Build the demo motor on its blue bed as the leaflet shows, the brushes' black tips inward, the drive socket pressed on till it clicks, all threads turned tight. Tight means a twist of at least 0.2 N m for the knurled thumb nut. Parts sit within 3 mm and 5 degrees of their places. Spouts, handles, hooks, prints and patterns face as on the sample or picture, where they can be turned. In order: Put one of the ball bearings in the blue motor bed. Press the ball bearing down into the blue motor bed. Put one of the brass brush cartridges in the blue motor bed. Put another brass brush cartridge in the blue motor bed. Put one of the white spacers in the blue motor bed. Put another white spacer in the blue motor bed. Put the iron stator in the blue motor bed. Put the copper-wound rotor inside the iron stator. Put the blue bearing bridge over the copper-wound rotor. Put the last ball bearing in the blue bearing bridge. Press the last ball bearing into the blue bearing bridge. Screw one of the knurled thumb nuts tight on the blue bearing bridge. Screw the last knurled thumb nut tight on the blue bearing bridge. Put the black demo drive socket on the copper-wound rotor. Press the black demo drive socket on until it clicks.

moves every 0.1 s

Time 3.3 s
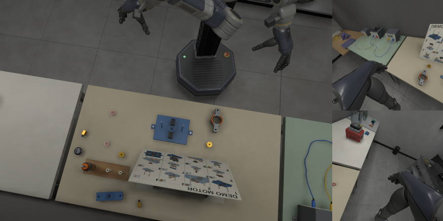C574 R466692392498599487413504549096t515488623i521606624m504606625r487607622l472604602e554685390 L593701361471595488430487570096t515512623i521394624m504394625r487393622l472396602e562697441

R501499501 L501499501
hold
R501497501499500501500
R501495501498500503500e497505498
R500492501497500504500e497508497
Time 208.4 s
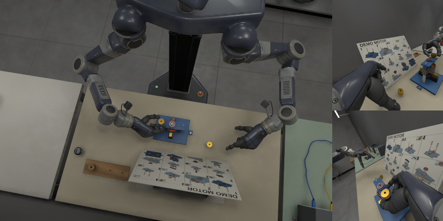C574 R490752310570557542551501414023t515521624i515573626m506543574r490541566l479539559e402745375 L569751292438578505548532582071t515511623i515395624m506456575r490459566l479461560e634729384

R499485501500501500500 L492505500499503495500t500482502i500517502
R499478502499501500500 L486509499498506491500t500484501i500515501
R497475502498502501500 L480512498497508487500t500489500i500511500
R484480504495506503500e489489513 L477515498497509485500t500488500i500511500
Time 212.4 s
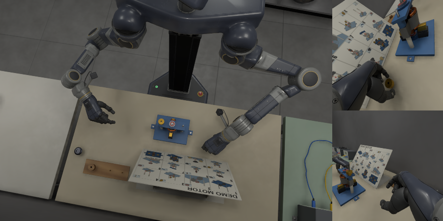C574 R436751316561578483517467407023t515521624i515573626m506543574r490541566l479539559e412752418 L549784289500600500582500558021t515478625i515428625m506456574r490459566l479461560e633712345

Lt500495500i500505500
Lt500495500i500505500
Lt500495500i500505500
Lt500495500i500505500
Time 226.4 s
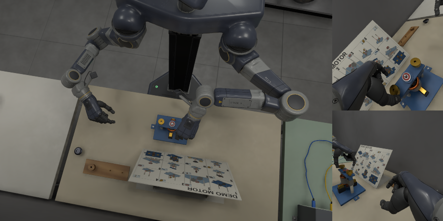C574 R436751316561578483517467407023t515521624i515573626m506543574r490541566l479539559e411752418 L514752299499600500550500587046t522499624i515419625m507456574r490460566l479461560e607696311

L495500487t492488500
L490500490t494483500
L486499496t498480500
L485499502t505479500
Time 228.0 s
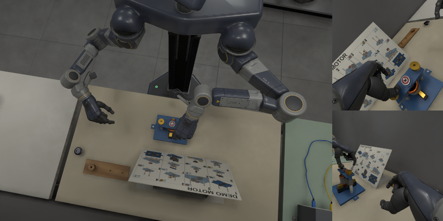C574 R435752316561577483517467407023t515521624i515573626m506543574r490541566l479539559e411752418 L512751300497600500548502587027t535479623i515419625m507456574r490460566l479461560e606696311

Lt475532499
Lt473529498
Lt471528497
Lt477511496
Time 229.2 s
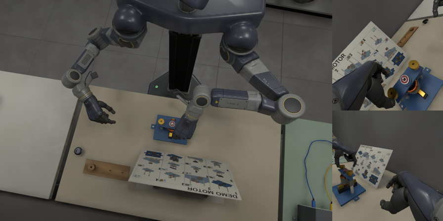C574 R436751316561578483517467407023t515521624i515573626m506543574r490541566l479539559e411752418 L512752300499600500550500587044t507499623i515423625m507456574r490460566l479461560e603696309

L474493500501499502500i500500501e476496488
L484488499501498505500t516486503i501504500m500500499r500499499l500500499e494499497
L489484498503494509500t518479503i501509499m500500497r500500497l501500497
L495484497504491512500t511473502i501513498r500500497
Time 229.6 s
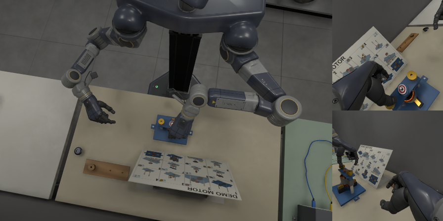C574 R435751316561578483517467407023t515521624i515573626m506543574r490541566l479539559e412752418 L505747300490599503546501589031t514490624i516430625m507456572r490460564l479461558e599696307

L504489501505491514500t503483499i501510498m500500497r500500497l501499497
L510489504504490516500t502487498i501509498m500500497r500500497l501499497
L513491507502490516500t500501500i498491501m499500503r500500503l500500503
L513493507502490515500t499502501m499500502r500500502l500500502e526519520
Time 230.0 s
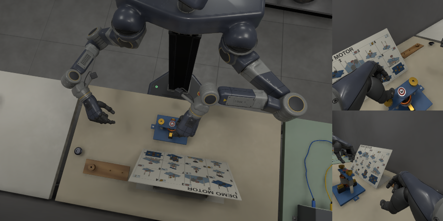C574 R436751316561578483517467407023t515521624i515573626m506543574r490541566l479539559e412752418 L507744301470595506533505594015t516476623i516437624m506456570r490460562l479461556e610704313

L512496507503491515500t499503501m500500502r500500502l500500502e526521524
L513499507504491515500m500500502r500500502l500500502
L514501508505492515500
L514503507506493514500
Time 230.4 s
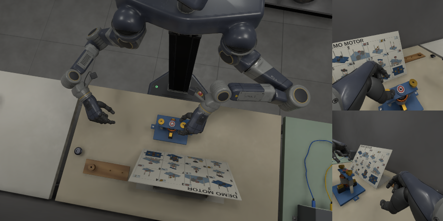C574 R435751316561578483517467407023t515521624i515573626m506543574r490541566l479539559e411752417 L512742304448585506519505598023t515480624i515427625m506456574r490460566l479461559e621715326

L513505507507494514500
L511507506506494515500
L509510505503493515500e512534550
L507512504501492515500
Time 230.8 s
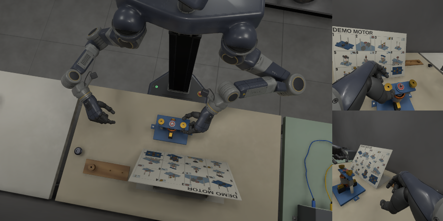C574 R436751316561578483517467407023t515521624i515573626m506543574r490541566l479539559e411752417 L516746306428569505507500600023t515480624i515427625m506456574r490460566l479461560e629730346

L505513504501492515500
L503513503501493512500
L502513502500496507500
L501512501500498503500
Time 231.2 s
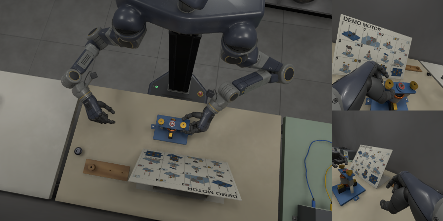C574 R436751316561578483517467407023t515521624i515573626m506543574r490541566l479539559e411752417 L517751306418557499498500600023t515480624i515427625m506456574r490460566l479461560e627742366

hold
L500501501500500500500
L500500501
hold
hold
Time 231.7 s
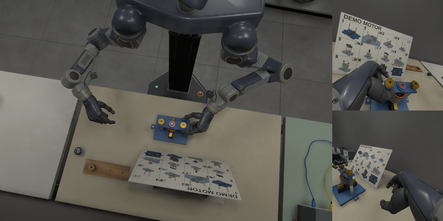C574 R436751316561578483517467407023t515521624i515573626m506543574r490541566l479539559e411752417 L517752306418557499498500600023t515480624i515427625m506456574r490460566l479461560e627744367

L500501501
hold
hold
L500500501t500498500
Lt500495500i500504500
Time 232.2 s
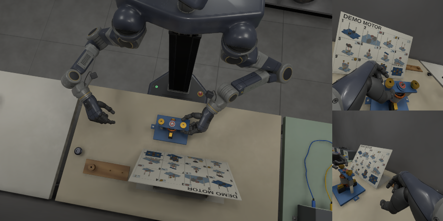C574 R436751316561578483517467407023t515521624i515573626m506543574r490541566l479539559e411752417 L517753306418557499498500600022t515479624i515427625m506456574r490460566l479461560e627744367

Lt500495500
Lt500496500
Lt500496500i500504500
Lt500496500
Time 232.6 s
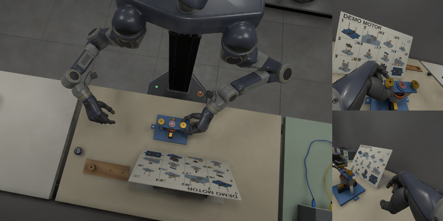C574 R436751316561578483517467407023t515521624i515573626m506543574r490541566l479539559e411752417 L517753306418557499498500600014t515473624i515431625m506456574r490460566l479461560e626744367

Lt500496500i500504500
Lt500501500i500504500
Li500504500
Lt500497499i500502499
Lt502481495i503516495m500500498r500499498l500500498
Lt503467488i505528488m500500497r500500497
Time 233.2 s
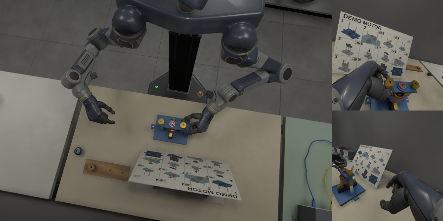C574 R436751316561578483517467407023t515521624i515573626m506543574r490541566l479539559e411752417 L517753306418557499498500600011t515472624i516435625m506456574r490460566l479461559e626744367

Lt504462483i506534483m500500497r500500497l501500497
Lm500500497r500500497
Li506534483m500500497r500500497l501499497
Lm500500497r500500497
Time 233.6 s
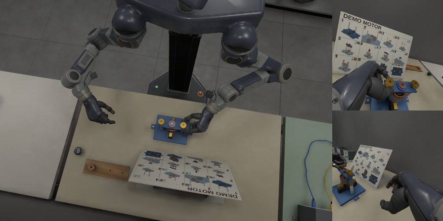C574 R436751316561578483517467407023t515521624i515573626m506543574r490541566l479539559e411752417 L517753306418557499498500600009t515470624i516436625m506456569r490460562l479461556e626744367

Lm500500497r500500497l500500498
Lm500500497r500499497l500500498
hold
Lt505463483m500500497r500499498l500499498
Le497505503
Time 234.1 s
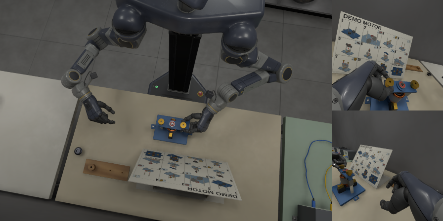C574 R436751316561578483517467407023t515521624i515573626m506543574r490541566l479539559e411752417 L517753306418557499498500600009t515470624i515436625m506456564r490459557l479460552e626744367

Le491514509
Lm500499499r499499499l500499499e486520514
Le483522515
L501500500500502500500e487515511
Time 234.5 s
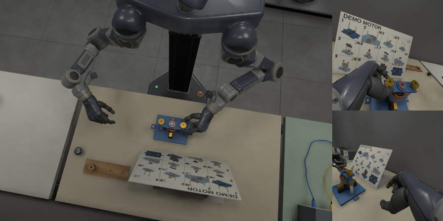C574 R436751316561578483517467407023t515521624i515573626m506543574r490541566l479539559e411752417 L517753306418557499498500600009t515470624i515436625m506455563r490458556l478459551e621752373

L500500499500509500500r500499499e506492494
L500500498500516500500
L500500498500520500500
L500500498500520500500e524452465
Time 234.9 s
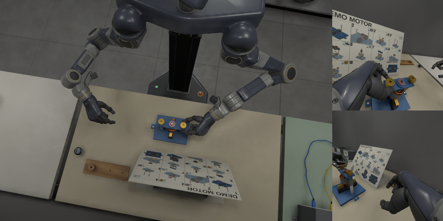C574 R436751316561578483517467407023t515521624i515573626m506543574r490541566l479539559e411752417 L517753306420557515519500598010t517471624i515436624m506455563r490457556l478458551e628740365

L499499498500519500500
L499499498500519500500
L499499499500520501500t501461481i506532485r500499500
L498498499500519501500
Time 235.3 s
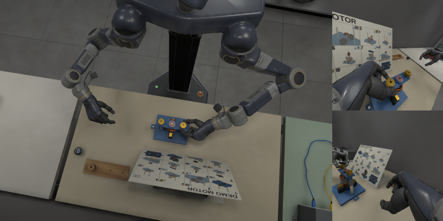C574 R436751316561578483517467407023t515521624i515573626m506543574r490541566l479539559e411752418 L516753305428558539548500588011t519472625i515437624m506455563r490457556l478458551e631731353

L499498500501512501500
hold
hold
hold
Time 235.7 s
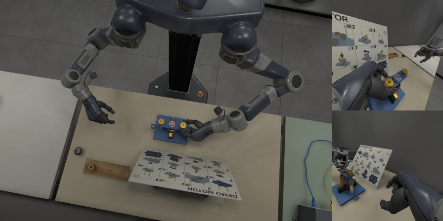C574 R435751316561578483517467407023t515521624i515573626m506543574r490541566l479539559e411752418 L516753306431557545554500584009t517470624i516437624m506455563r490457556l478458551e629733350

L503499497500508500500
L503499496500517500500
L502499495500520500500t501463482
L502498495500518500500
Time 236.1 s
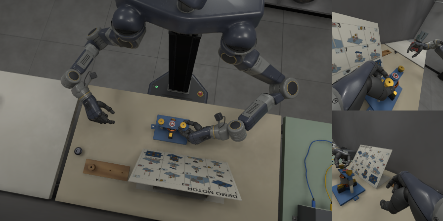C574 R435751316561578483517467407023t515521624i515573626m506543574r490541566l479539559e411752417 L515753306441557557570500572009t518471624i516437624m506455563r490457556l478458551e625735343

L503498496500511500500
L505498495500504500500
hold
L506499494
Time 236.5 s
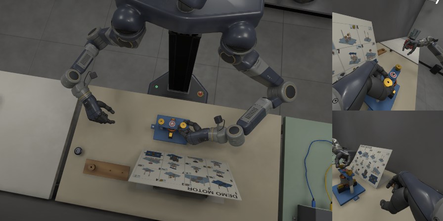C574 R435751316561578483517467407023t515521624i515573626m506543574r490541566l479539559e411752417 L515753307448557563577500564007t517469624i516439624m506455563r490457556l478458551e622736339

L502500500500500500500
hold
hold
hold
Lt502472488i504526488
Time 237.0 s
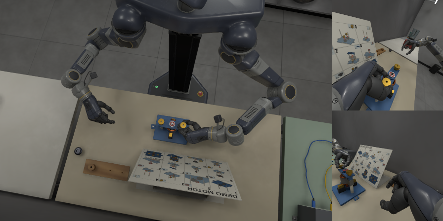C574 R435751316561578483517467407023t515521624i515573626m506543574r490541566l479539559e411752417 L515753308448557564578500563003t515466623i517440624m506455563r490457556l478458551e622736339

Lt500488496i501511496
Lt500501500i500499500
Lt500501500i500498500
Lt500501500i500498500
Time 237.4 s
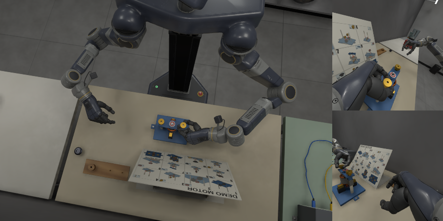C574 R435751316561578483517467407023t515521624i515573626m506543574r490541566l479539559e411752417 L515753307448557564578500563009t516470624i516437625m506455563r490457556l478458551e622736339

Lt499501499i500498500
Lt499507499i500492500m500501504r500502503l500501501
Lt499508500i499489501m500502507r500501503l501502505
Lt500508501i499493501m500502507r500502506l500501504
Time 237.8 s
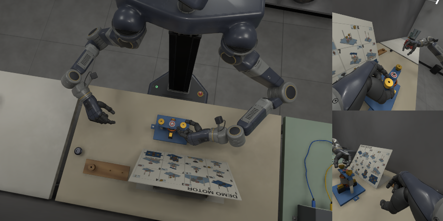C574 R436751316561578483517467407023t515521624i515573626m506543574r490541566l479539559e411752417 L515753306448557563577500564021t515478623i516427625m506457568r490458559l478460554e622736339

Lt500503501i499499500m500500506r500500504l500501503
Lm500499504r500500502l500500502
L502500499t500499500i500501500m500499503r500500502
L503499497500499500500t500499500l501500502
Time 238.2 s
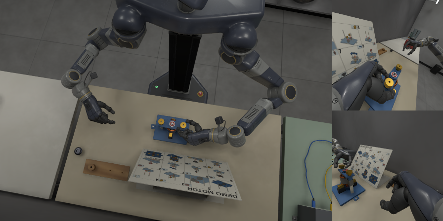C574 R436751316561578483517467407023t515521624i515573626m506543574r490541566l479539559e411752418 L516753306447557563577500564023t515480624i515427625m506456573r490459563l478460557e622736339

L504499498500492500500r500500502
L504499501500485500500r500500502l500500502
L503499504500481500500e514495525
L502499504500480500500l500500501
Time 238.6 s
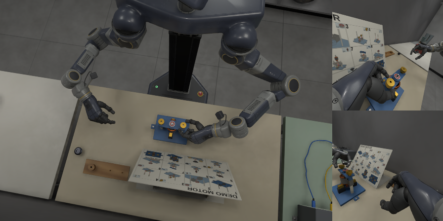C574 R436751316561578483517467407023t515521624i515573626m506543574r490541566l479539559e412752418 L516753305437557552564500577023t515479624i515427625m506456574r490459565l478460559e626735347

L502500503500480500500r500501501
L502500503500481499500
L502500504500481499500
L502500504500481500500
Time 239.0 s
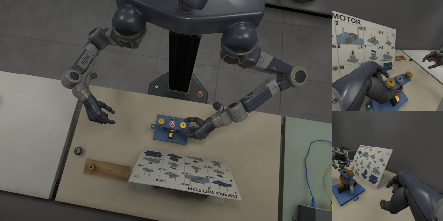C574 R436751316561578483517467407023t515521624i515573626m506543574r490541566l479539559e411752418 L517753306425558532538499592022t515479624i515427625m506456574r490460566l478460559e632730355

L501499503500487501500
hold
Le501498499
hold
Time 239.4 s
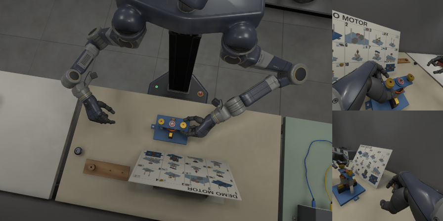C574 R436751316561578483517467407023t515521624i515573626m506543574r490541566l479539559e411752417 L517753306421557523528500596022t515479624i515427625m506456574r490460566l478460559e633729358

hold
L501499502
hold
hold
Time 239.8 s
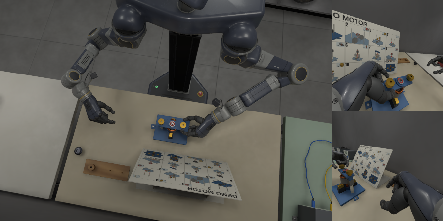C574 R436751316561578483517467407023t515521624i515573626m506543574r490541566l479539559e411752418 L517752306421557523528500596022t515479624i515427625m506456574r490460566l478460559e633729358

L500499501
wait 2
Lt500498500i500502500
Lt500496500i500505500
Lt500496500
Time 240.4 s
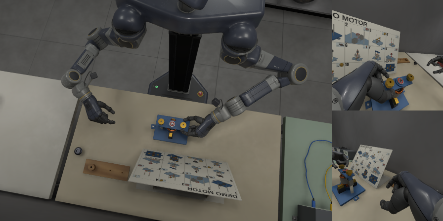C574 R436751316561578483517467407023t515521624i515573626m506543574r490541566l479539559e411752418 L517752306421557523528500596020t515478624i515429625m506456574r490460566l478460559e633729358

Lt500496500i500505500
Lt500496500i500505500
Li500505500
Lt500496500i500503500
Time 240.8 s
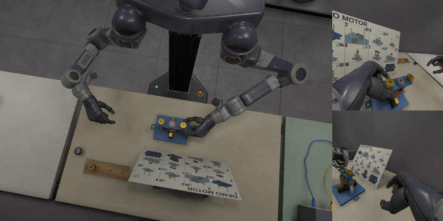C574 R436751316561578483517467407023t515521624i515573626m506543574r490541566l479539559e411752418 L517752306421557523528500596013t515473624i515434626m506456574r490460566l478460559e633729358

Li500505499
Lt501482495i502519494m500500498r500500498l501500499
Lt503469488i505532486m500500497r500500497l501500497
Lt504464483i507537481m500500497r500500497
Li507536481m500500497r500500497l500500498
Lt504463483i506538481m500500497r500500497l500500498
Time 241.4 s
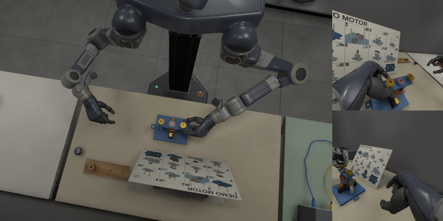C574 R436751316561578483517467407023t515521624i515573626m506543574r490541566l479539559e411752418 L517752306421557523528499596009t516471624i516436625m506456571r490460563l479460556e633729358

Lm500500497r500500497l500499498
Lm500500497r500500497l501499498
hold
Li507538480m500500497r500499497l500499498
hold
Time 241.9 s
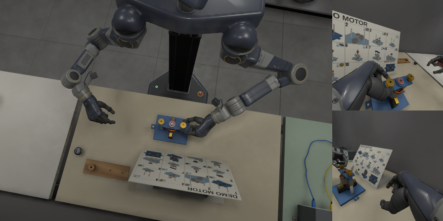C574 R436751316561578483517467407023t515521624i515573626m506543574r490541566l479539559e411752418 L517752306421557523527500596009t516471624i516436625m507456565r490459558l479459553e633729358

L500500500500507500500e499500494
L500500499500515500500m500499498r499499499l500499498e496503488
L499500498500519500500
L499499499500519500500
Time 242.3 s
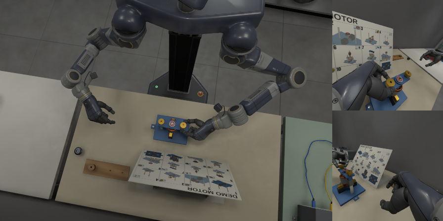C574 R436751316561578483517467407023t515521624i515573626m506543574r490541566l479539559e411752417 L517753305428557539547500588011t518472625i515437625m507455563r490458556l478458551e631730354

L499498500500514500500i507536481r500498499
hold
L498499504
hold
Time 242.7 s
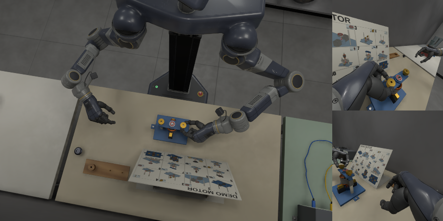C574 R436751316561578483517467407023t515521624i515573626m506543574r490541566l479539559e411752418 L517752305431557544554500584010t516471624i515438625m507455563r490457556l478458550e629732351

L498499504500501500500
L497500503500507500500
L495500503500515500500
L494499503500520500500t502462482
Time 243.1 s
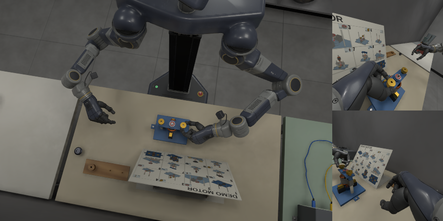C574 R436751316561578483517467407023t515521624i515573626m506543574r490541566l479539559e412752418 L517752305438558553565500576010t517472624i515438625m507455563r490457556l478458550e627734347

L494499504500520501500
L494499505500514501500
L496499506500507500500
hold
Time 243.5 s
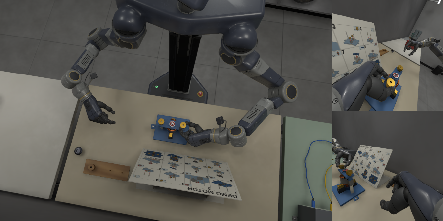C574 R436751316561578483517467407023t515521624i515573626m506543574r490541566l479539559e412752418 L516752305446557562576501565010t516472624i515438625m507455563r490457556l478458550e623735340

L498499505
hold
L498499504501508500500e494496487
L497500503501516500500e487495475
L496500502500520500500
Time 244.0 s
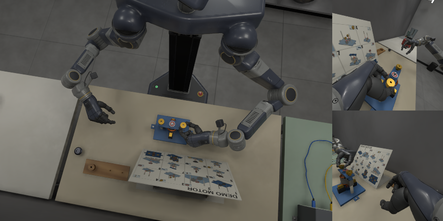C574 R436751316561578483517467407023t515521624i515573626m506543574r490541566l479539559e412752418 L516752305451557566580500559010t516472624i515438625m507455563r490457556l478458550e620734335

L496499503500520499500
L496499505500514499500
hold
L498499507500502500500
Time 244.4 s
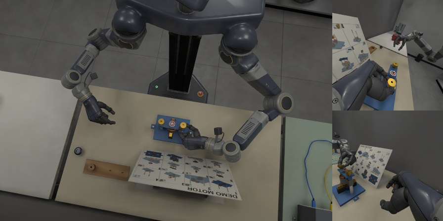C574 R436751315561578483517467407023t515521624i515573626m506543574r490541566l479539559e412752418 L516752304467557575591500541009t515471624i515439624m507455563r490457556l478458550e615733327

hold
L500499502500500500500
hold
hold
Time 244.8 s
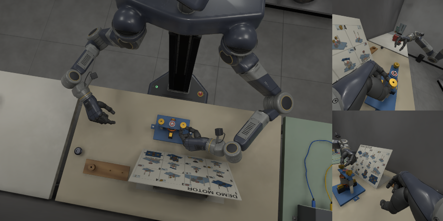C574 R436751315561578483517467407023t515521624i515573626m506543574r490541566l479539559e412752418 L517752302466557574591501542000t510464622i516442624m507455563r490457556l478458550e615733327

Lt508475489i505528486
Lt508479491i505524489r500500501l500501501
Lt507483494i504519492m500500502r500501501
Lt506497499i501504498m500502504r500502503l500500503
Lt505512502i499488501m500502507r500501505l501502507
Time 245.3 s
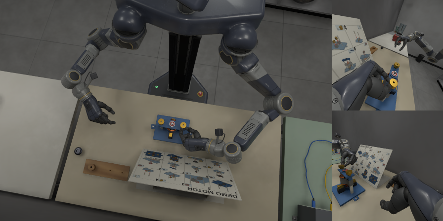C574 R436751315561578483517467407023t515521624i515573626m506543574r490541566l479539559e412752418 L517752302466558574591500541000t510462622i516443624m507456565r490458557l478458552e615733327

Lt505517503i499484502m500501506r500502508
Lt505519503i499483502
Lt504514501i499491500m500500502r500501504l500501502
Lt501504500i500498500m499499504
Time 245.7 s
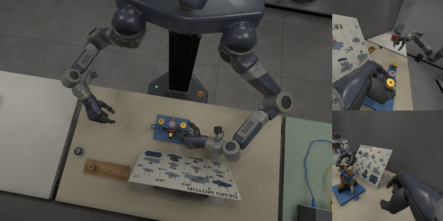C574 R436751316561578483517467407023t515521624i515573626m506543574r490541566l479539559e412752418 L516752305467557575592500540025t516481624i515426625m507457571r490460565l479461558e615733327

Lt500498500i500502500l500500501
hold
Lt499498500m500500501
Lt499499500
hold
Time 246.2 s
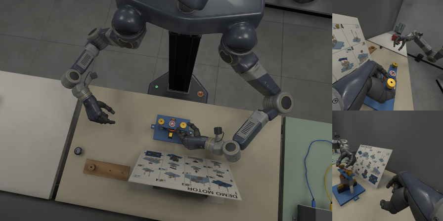C574 R436751316561578483517467407023t515521624i515573626m506543574r490541566l479539559e411752418 L516752304467557575591500540023t515480624i515427626m506457574r490460566l478461559e615733327

hold
L499500504500501500500
L498501508500502500500
L499502509500497500500
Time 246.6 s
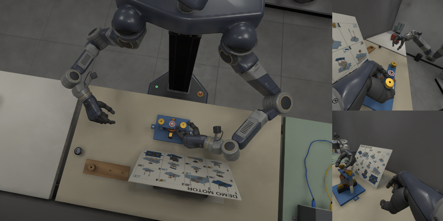C574 R436751316561578483517467407023t515521624i515573626m506543574r490541566l479539559e411752418 L515752306468557575592500539022t515479624i515427626m506457574r490460566l478461559e614733327

L501501506500488500500
L503499503500482500500e518503525
L504499503500481500500
L504499503500481500500
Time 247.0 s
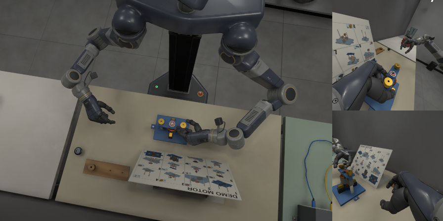C574 R436751316561578483517467407023t515521624i515573626m506543574r490541566l479539559e411752418 L516753307449557565579500562022t515479624i515427626m506457574r490460566l478461559e621735337

L502500503500480500500
L502500503500480500500e514497527
L503500503500481500500
L503500503500481500500
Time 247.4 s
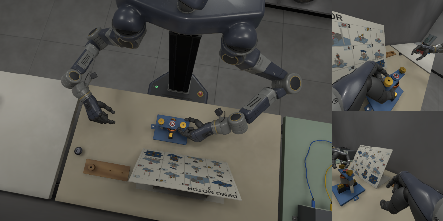C574 R436751316561578483517467407023t515521624i515573626m506543574r490541566l479539559e411752418 L516753307434557549560500580022t515479624i515427626m506457574r490460566l478461559e628734349

L502500503500480500500
L502500503500480499500
L502500504500481500500
L501499504500486500500e505495510
